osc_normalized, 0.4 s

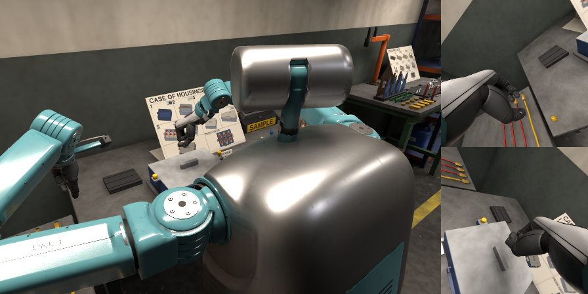R 510 5 1031, 0 1 -100, 87 49 0, 0, tips 35 65 102, 21 42 64, 6 41 64. L 442 369 1052, 0 -1 -100, -98 -20 1, 26, tips 15 -26 124, 21 -67 125, 4 -67 125. Base. Camera -226 375 1463, 73 -50 -47, -57 -82 0

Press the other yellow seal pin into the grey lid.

[-0.001, -0.562, 0.048, -0.013, -0.005, 0.001, 1.00, 0.000, 0.000, 0.000, 0.000, 0.000, 0.000, 0.000, 0.000, 0.000, 0.000, 0.000, 0.000, 0.000, 0.000, 0.000, 0.46, 0.000, 0.000, 0.000, 0.000, 0.000, 0.000, 0.000, 0.000, 0.000, 0.000, 0.000, 0.000]
